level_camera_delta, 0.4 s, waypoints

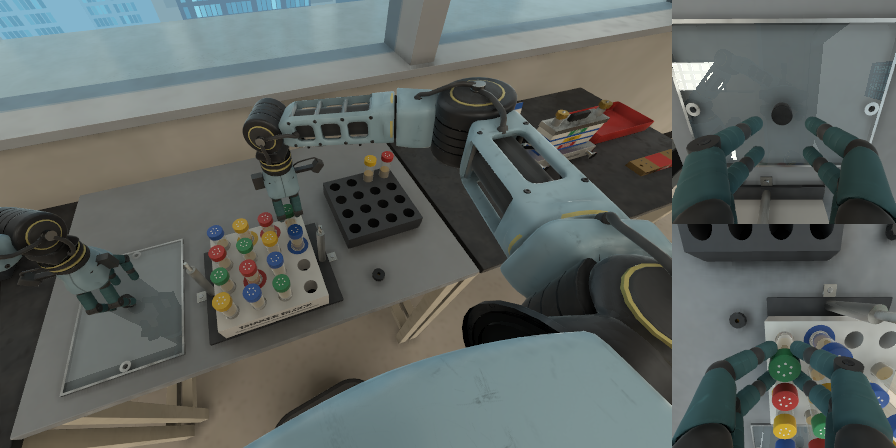R -112 483 394, 0 100 0, 34 0 -94, 12, tips 19 -14 130, 19 14 130, -19 16 130, -19 -16 130. L -453 543 222, 0 100 0, -32 0 95, 43, tips 19 29 131, 19 -30 131, -19 -30 131, -19 30 131. Base. Camera 610, 0 81 59, 100 0 0

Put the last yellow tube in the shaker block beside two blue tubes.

R544469540500500500522t500490501i500511501m500508500r500490501 L500500500500500500501t500500500i500500500m500500500r500500500 B500500500
